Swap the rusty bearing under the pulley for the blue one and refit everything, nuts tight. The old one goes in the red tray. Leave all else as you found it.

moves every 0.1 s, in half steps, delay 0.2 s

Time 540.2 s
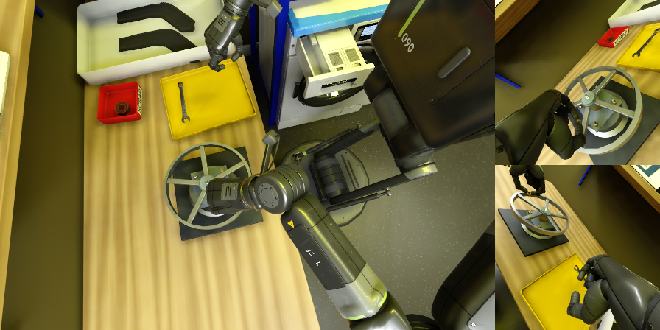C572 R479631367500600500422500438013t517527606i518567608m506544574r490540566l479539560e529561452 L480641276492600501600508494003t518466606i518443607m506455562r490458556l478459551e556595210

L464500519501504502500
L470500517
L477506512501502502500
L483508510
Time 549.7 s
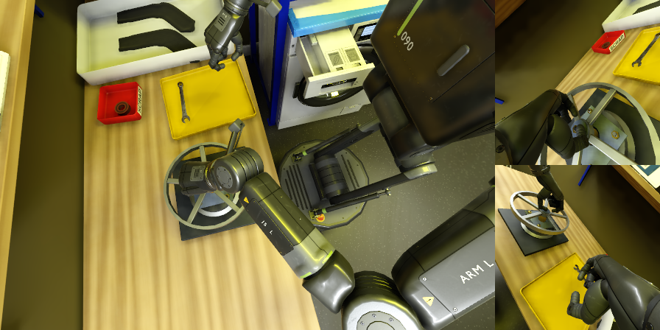C572 R479631368500600500422500438013t517527606i518567608m506544574r490540566l479539560e529560452 L462646287493600501599507488009t523471606i518437608m506457574r490460566l479461559e543597223

L524500549t498499500
L489498556
L467500542
L461500484
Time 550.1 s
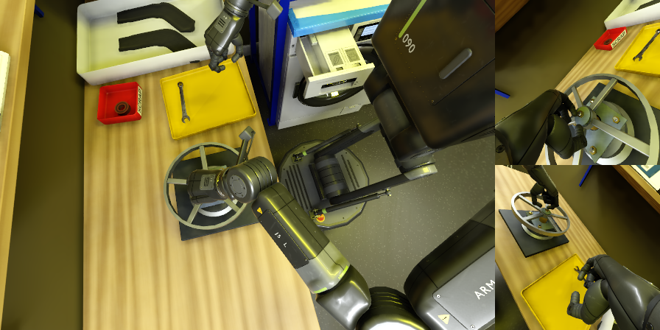C572 R479631366500600500422500438013t517527606i518567608m506544574r490540566l479539560e529560451 L467646283492600500599508490009t518469606i517434608m506457574r490460566l479461559e546598220

L475496446t501500500e509482478
L488498444
L492500456t494498499
L492502469t489496498
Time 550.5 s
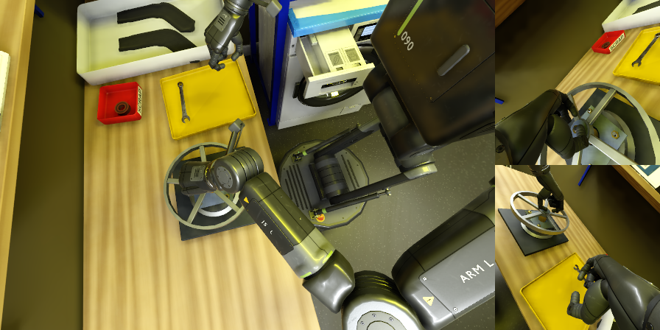C572 R479631368500600500422500438013t517527606i518567608m506544574r490540566l479539560e529560452 L462647287493600501599507488009t523471607i518437608m506457574r490460566l479461559e543598223

Lt488494497
Lt491494496
Lt499499499
L517498503t502501501
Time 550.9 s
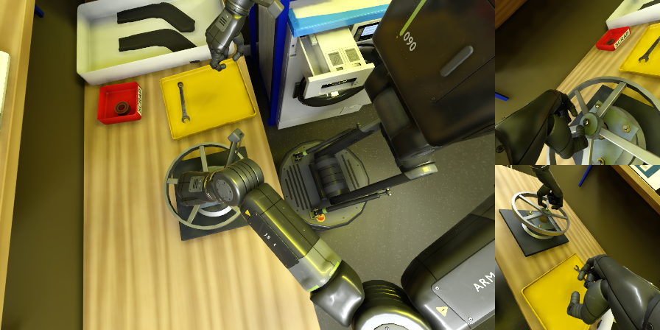C572 R480630367500600500422500438013t517527606i518567608m506544574r490540566l479539560e529560451 L461647281492600501599508489008t517470607i518437608m506457574r490460566l479461559e544596221

L543496498
L554498512
L541498542
L508500554
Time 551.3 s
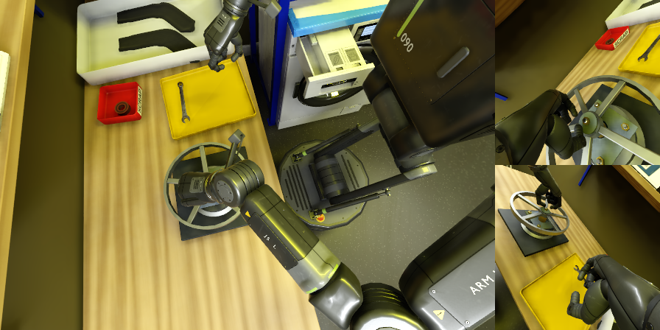C572 R479631367500600500422500438013t517527606i518567608m506544574r490540566l479539560e529561452 L464647281492600501599508488007t517469606i518437608m506457574r490460566l479461559e546597219

L475502551
L460504510i501506498
L463496460e497482490
L497496442i500500501
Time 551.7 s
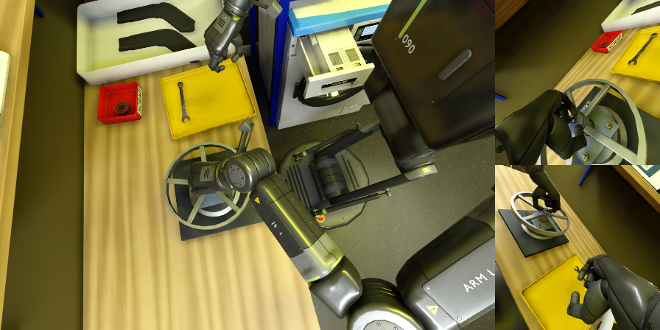C572 R479631366500600500422500438013t517527606i518567608m506544574r490540566l479539560e529560452 L466647289492600501599508489008t517469607i518436608m506457574r490460566l479461559e543599223

L528498447i500500501
L542502479
L536502535t496498499
L507498557t499499499i500500499
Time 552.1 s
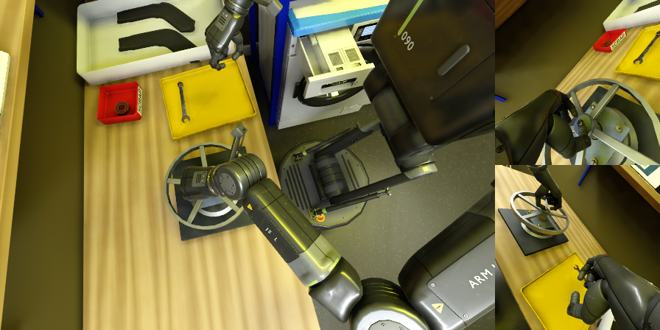C572 R480631368500600500422500438013t517527606i518567608m506544574r490540566l479539560e529561452 L464647283492600500599508489009t520471607i518437608m506457574r490460566l479461559e545597220

L475498551
L463500510t501500500i501505498
L466496458e500482490
L496498441
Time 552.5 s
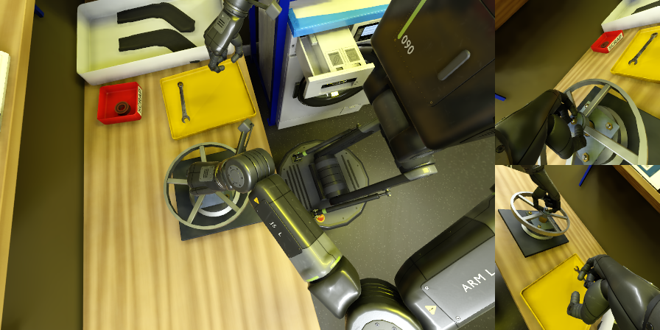C572 R479631366500600500422500438013t517527606i518567608m506544574r490540566l479539560e529561451 L466647289492600501599508489007t517469606i518436608m506457574r490460566l479461559e543599223

L528500447t497499500i500499500
L542504479t493499499
L535500531t494499499
L507498557t499500500
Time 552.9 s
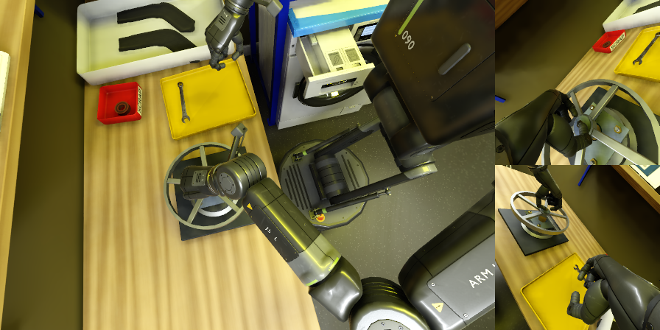C572 R480631368500600500422500438013t517527606i518567608m506544574r490540566l479539560e529560452 L464647283492600500599508488008t522470607i518437608m506457574r490460566l479461559e545597220

L475498551i500502499
L461500511i501506499
L465496459i500502500e499482488
L496498441
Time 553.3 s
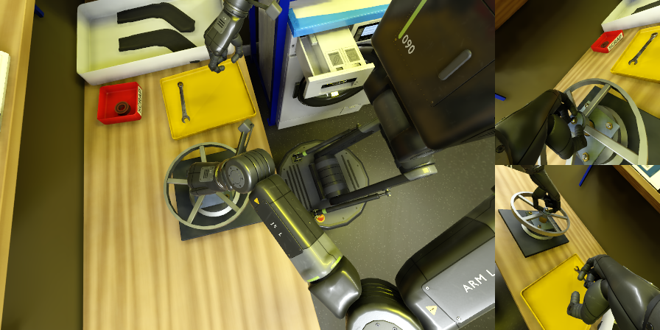C572 R479631366500600500422500438013t517527606i518567608m506544574r490540566l479539560e529560451 L466647288492600501599508489009t518470606i518435608m506457574r490460566l479461559e543599223

L531500447
L543502478t491498499
L535500531t494498499
L513500548t499500500
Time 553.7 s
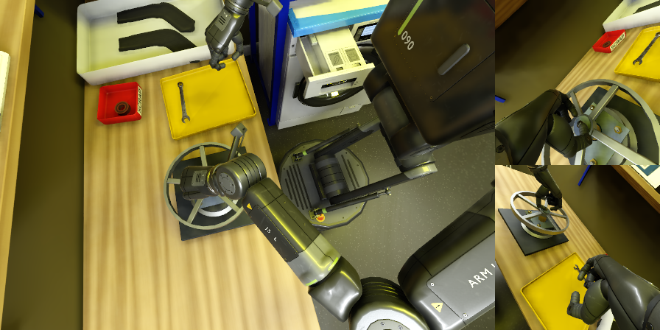C572 R480631368500600500422500438013t517527606i518567608m506544574r490540566l479539560e529560452 L464647283492600500599508488009t522471607i518437608m506457574r490460566l479461559e545597220

L489500526
L483500500
L487496490i501504499
Li500501500
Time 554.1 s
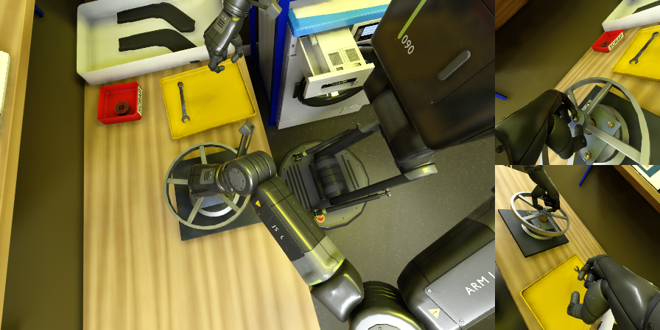C572 R479631366500600500422500438013t517527606i518567608m506544574r490540566l479539560e529561451 L467647286492600501599508489009t517469606i517433609m506457574r490460566l479461559e545599221

L501498494
Li500499500
hold
hold
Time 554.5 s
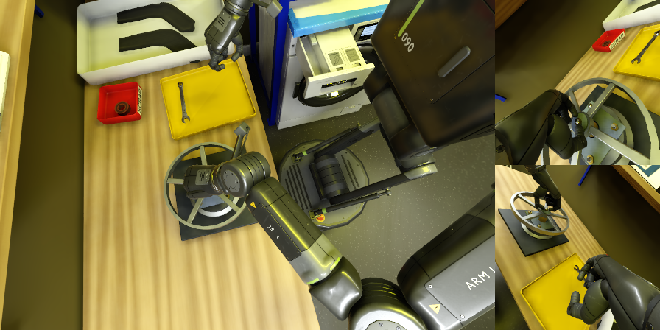C572 R479631367500600500422500438013t517527606i518567608m506544574r490540566l479539560e529561452 L465647285492600501599508488007t517470607i518438608m506457574r490460566l479461559e544598221

L503498500
L503498500
hold
hold
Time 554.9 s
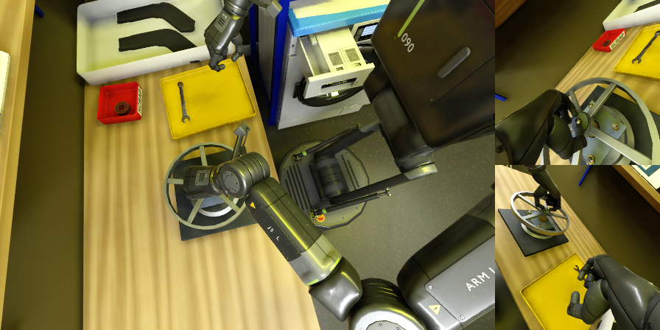C572 R479631367500600500422500438013t517527606i518567608m506544574r490540566l479539560e529561452 L465647285492600501599508488008t517470607i518437608m506457574r490460566l479461559e544598221

L502500499
hold
L500498503
L494498515
L485498524
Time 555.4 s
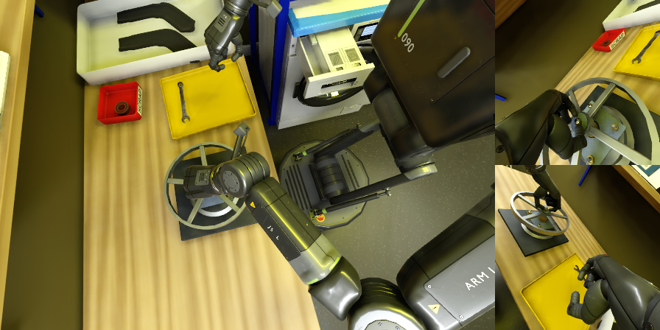C572 R479631367500600500422500438013t517527606i518567608m506544574r490540566l479539560e529561452 L465647286492600501599508488008t517470607i518437608m506457574r490460566l479461559e544599222

L481498491
L487498455e511482477
L514498445t499499499e527486463
L539502461e532498466
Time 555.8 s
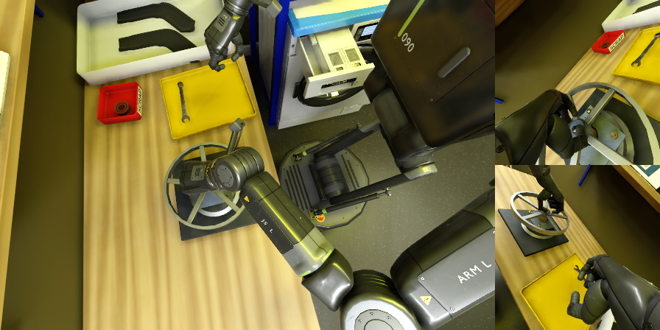C572 R479631367500600500422500438013t517527606i518567608m506544574r490540566l479539560e529561452 L462647288493600501599508488009t521471607i518437608m506457574r490460566l479461559e542599224

L542502499t492498499e516508488
L527500547t497499500
L489498553
L466500538i501505498
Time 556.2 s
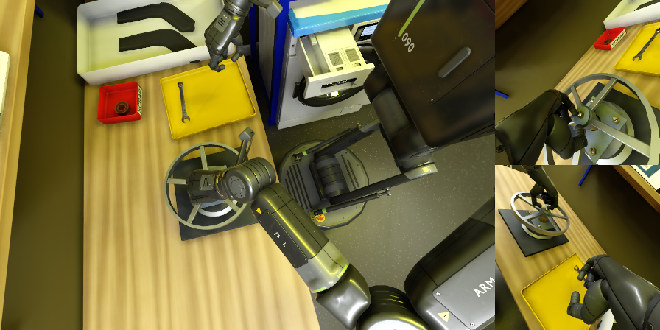C572 R479631367500600500422500438013t517527606i518567608m506544574r490540566l479539560e528560451 L467647283492600501599508489008t518469606i518436608m506457574r490460566l479461559e547598219

L461498481
L480498445i500501500
L514498442
L539500459
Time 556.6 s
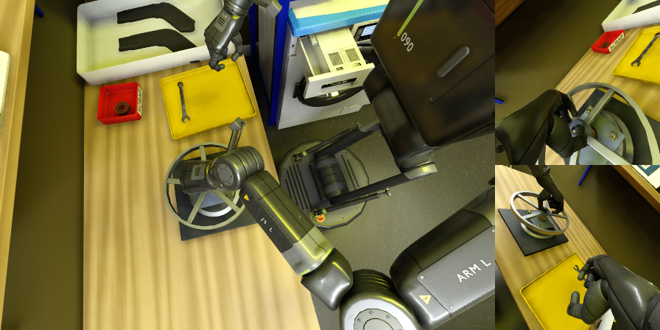C572 R479631367500600500422500438013t517527606i518567608m506544574r490540566l479539560e529561452 L462647289493600501599507488007t517469607i518437608m506457574r490460566l479461559e542599224

L542502496t492502500e513502488
L526500545t496500499
L489498553t499500500
L465500541
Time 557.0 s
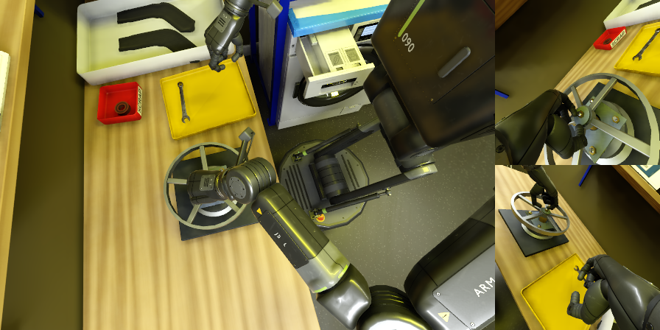C572 R479631366500600500422500438013t517527606i518567608m506544574r490540566l479539560e528560451 L467647283492600500599508490008t518469607i517435609m506457574r490460566l479461559e547598219

L461498484
L479496448
L514498442
L539502459
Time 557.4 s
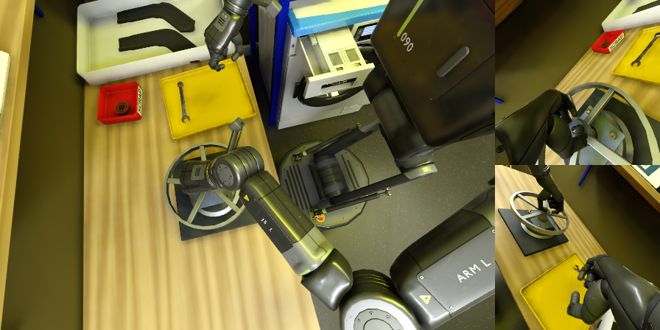C572 R479631368500600500422500438013t517527606i518567608m506544574r490540566l479539560e529561452 L462647288493600501599507488009t520470607i518437608m506457574r490460566l479461559e542599224

L540502497t492501499e513502488
L529498539t494501499
L500498537t498501500
L484498522t499500500
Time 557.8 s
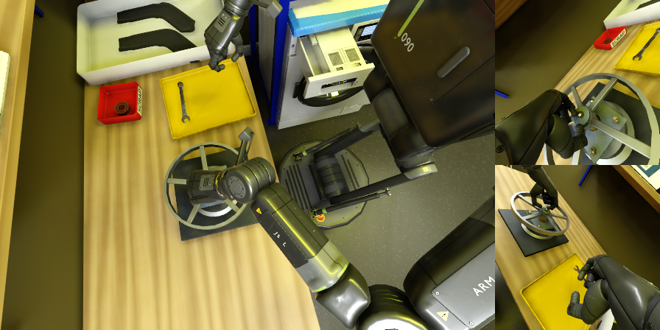C572 R479631366500600500422500438013t517527606i518567608m506544574r490540566l479539560e528560451 L467647283492600500599508490008t519469606i517435609m506457574r490460566l479461559e547598219

L485498516i500502499
Li500499500
L500498503
Li500499500
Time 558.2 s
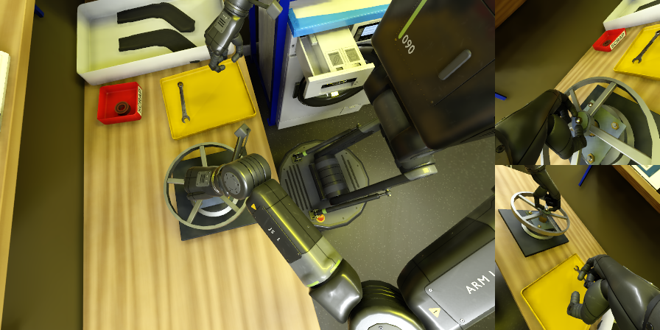C572 R479631367500600500422500438013t517527606i518567608m506544574r490540566l479539560e529561452 L465647286492600501599508489007t517469606i518438608m506457574r490460566l479461559e544599221

hold
hold
L502498499
L503498498
